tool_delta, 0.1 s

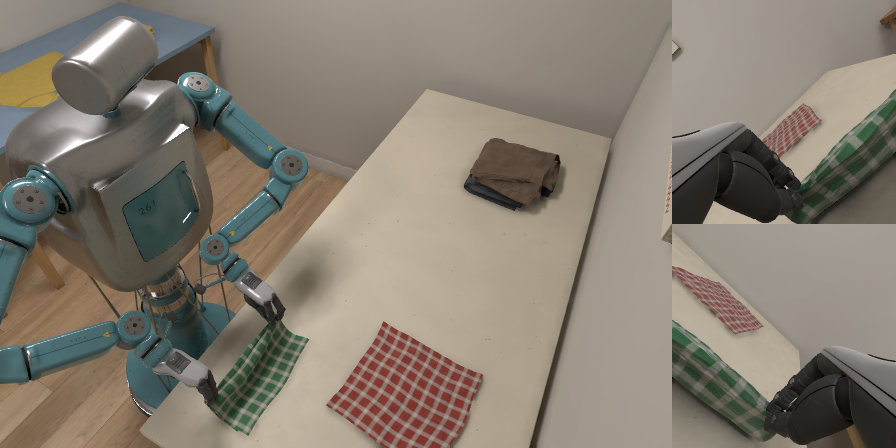R -266 1005 478, 30 94 -17, 81 -35 -48, 0, tips 16 37 125, 22 50 126, 3 45 123. L -151 1005 674, 30 94 -18, -81 35 48, 0, tips 15 -36 125, 21 -50 125, 4 -50 125. Base. Camera 1852, 0 71 71, 100 0 0

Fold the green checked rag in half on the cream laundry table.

R501480505496500500500t503534483i496478489m502494496 L500519505504500500500t504466483i498522489m501510494 B500500500
